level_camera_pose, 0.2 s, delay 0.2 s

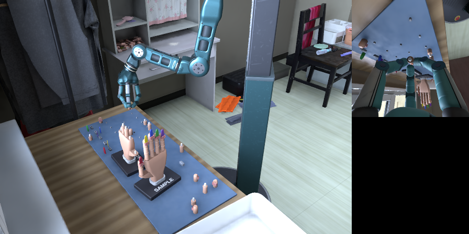R -236 692 1215, 1 86 -51, 89 -23 -38, 8, tips 0 -15 152, 14 8 152, -6 3 148. Base. Camera 783, -2 53 85, 100 4 0
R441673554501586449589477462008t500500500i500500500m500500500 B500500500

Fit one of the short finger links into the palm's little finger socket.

R442663551500598482596495473000t500505498i494496497
